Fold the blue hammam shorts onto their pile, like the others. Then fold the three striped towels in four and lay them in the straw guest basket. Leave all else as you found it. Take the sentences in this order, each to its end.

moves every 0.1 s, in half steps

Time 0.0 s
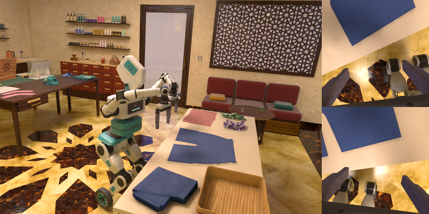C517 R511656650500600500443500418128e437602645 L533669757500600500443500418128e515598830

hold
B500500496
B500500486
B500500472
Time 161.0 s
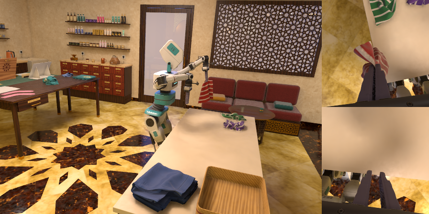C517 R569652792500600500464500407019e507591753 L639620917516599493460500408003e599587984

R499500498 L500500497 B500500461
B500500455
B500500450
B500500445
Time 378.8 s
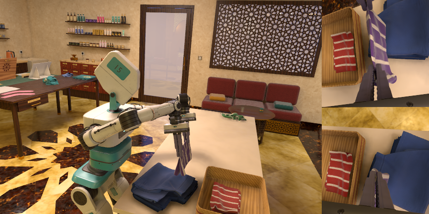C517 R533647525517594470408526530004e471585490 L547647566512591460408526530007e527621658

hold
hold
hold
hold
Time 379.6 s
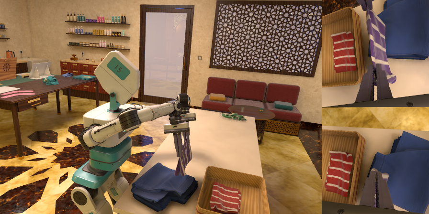C517 R533647525517594470408526530004e471585490 L547647566512591460408526530007e527621658

hold
hold
hold
hold
hold
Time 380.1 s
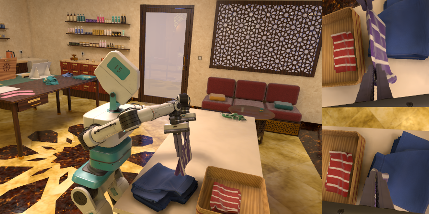C517 R533647525517594470408526530004e471585490 L547647566512591460408526530007e527621658

hold
hold
hold
R502500499 L502500499
R505498497 L505498497
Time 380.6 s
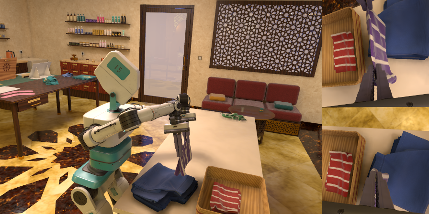C517 R534647525517594470408526530004e471585490 L547647566512591460408526530007e527621658

R510498493499500498500 L510498493499500498500
R515498490 L516498491
R521496488499500496500 L521496488500500497500
R526494484 L526494484499500496500
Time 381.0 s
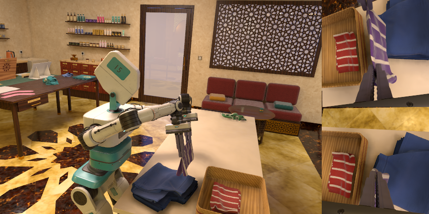C517 R537646523518594470409528530004e472585490 L550646564513590459408527530007e527621656

R531494481499500496500 L531494481498500494500
R535494477498500494500 L537494479498500494500
R540494474497500492500 L542494476497500492500
R545494473497500492500 L545494473497500492500
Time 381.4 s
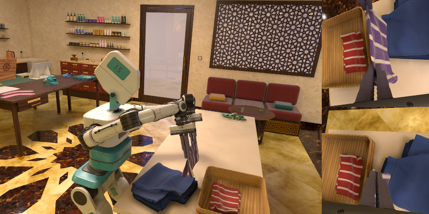C517 R544645518522592469410531530004e473587490 L558645559517589458410531530007e528620651

R551494471496500491500 L551494471496500491500
R552496470496500491500 L552494470498500490500
R552496470498500490500 L552496470496500488500
R554496472496500488500 L554496472496500488500
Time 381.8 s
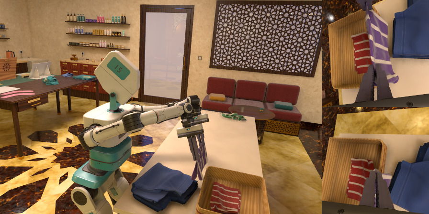C517 R555644512528590467412538529004e475589492 L569644552523587456412538529007e529619644

R552496473496500488500 L554498472496500488500
R553498475496500488500 L554498472496500488500
R553498475496500488500 L553498475496498488500e499494478
R553498475495500486500 L553498478495498489500
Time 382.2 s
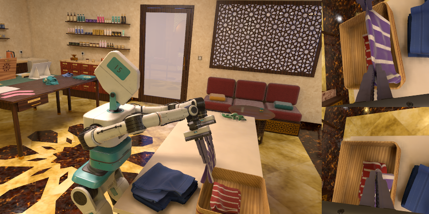C517 R567644506535587464416546528004e478592494 L580644546530584454416546528007e529619638

R553498478495500486500 L553496478494500487500
R554500479495500486500 L553498478495500486500
R552500480496500488500 L554500479495500486500
R552500480495500486500 L552500480495500486500
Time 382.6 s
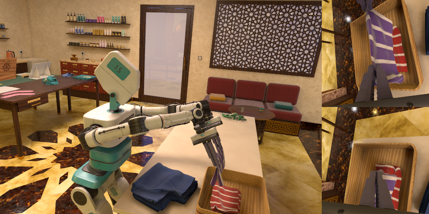C517 R577644501542582461420553527004e481595497 L591643542536579451420553527007e529619632

R555504481494500485500 L553504482495500486500
R556508482494500485500 L556508482496500483500
R558516481496500483500 L558518481495498482500
R559524483495498482500 L558524481495498482500
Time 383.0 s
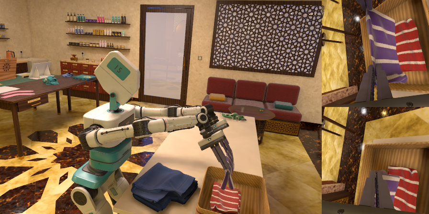C517 R590645496551575458427564525004e485600502 L604645537546572448427564524007e529621627

R556532482493498480500 L556530482495500482500
R553534485495500482500 L552534483495500482500
R546536485494500485500 L546538485494500485500
R538540488496500488500 L538540488495500486500
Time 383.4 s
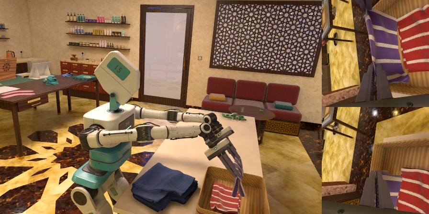C517 R602653493560566455435573522004e488609505 L615653533554564445435573522007e528627623

R532546490498500490500 L530544491496500491500
R526550492497500492500 L526550492498500494500
R520556493 L520558493498498494500
R517560496498500497500 L515560494e494522492
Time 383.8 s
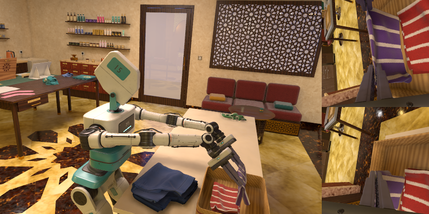C517 R607662491563562454439577521004e491618510 L621662531557560444439576521007e527633619

R506556498499500498500 L507556500
R492546503501500502500 L494544502500500503500
R471536508504500509500 L470536509502500510500
R452530515506500515500 L453530516506500515500
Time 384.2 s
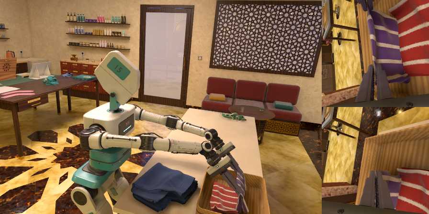C517 R606675491562564455437575521004e491622508 L619674531556562445437575520007e527637621

R444528518505500518500 L445530519507500517500
R447534518505500518500 L447534518507500520500
R454540515505500518500 L454540515505500518500
R459544512505500518500 L460544513504502517500
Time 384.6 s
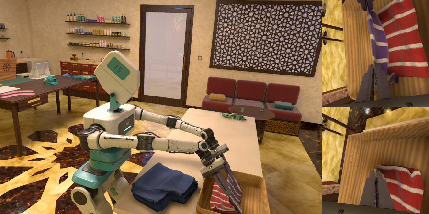C517 R596681495554572457429567524004e489618501 L609681535549570448429566523007e528640628

R464544511507500517500 L465544513504502517500
R468542510506500515500 L468540510504500517500
R471536508505500514500 L471536508506500515500
R476530507505500514500 L476530507505500514500
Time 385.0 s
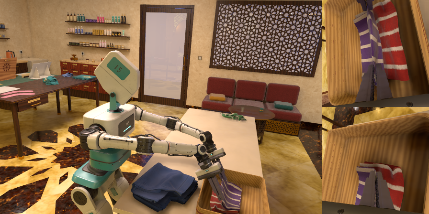C517 R588690497545580460422557526004e488620499 L602690538540577450422557526007e528642629

R480524507505500514500 L480524507505500514500
R485522506504500512500 L485520506504500512500
R488518504502500510500 L490516502504500509500
R490512502501500509500 L491514501503500508500
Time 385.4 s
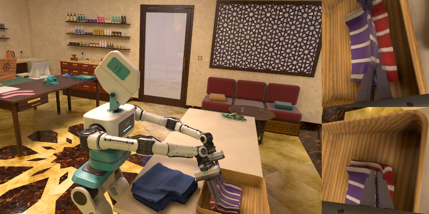C517 R584696499537585463417548528004e489623501 L598695539532582453417548528007e527643628

R494508502 L494508502502500506500
R497504502501500502500 L495504503
R498502501501500502500
hold
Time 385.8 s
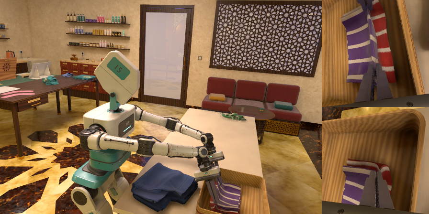C517 R583697499535587464415545528004e489623502 L597696539529584454415545528007e527643627

hold
hold
R502500499500500500522 L500500500500500500520
hold
R500500500
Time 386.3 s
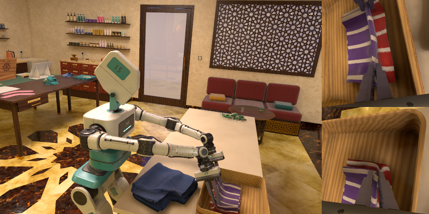C517 R583697499534587464415545528024e489624502 L597697539530584454415545528007e527643627

hold
hold
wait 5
R496498501501500502500 L497498500501500502500
R492496503502500506500 L494498502502500506500
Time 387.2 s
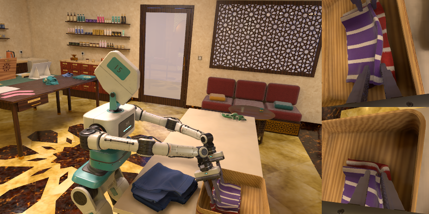C517 R583697499534587464415545528026e489623502 L596697540529584454415545528027e527643627

R488494504501500509500 L488494504502500510500
R483494507504500512500 L482492505504500512500
R480490507504500512500 L479488505504500512500
R480486507504500509500 L482486505503500508500
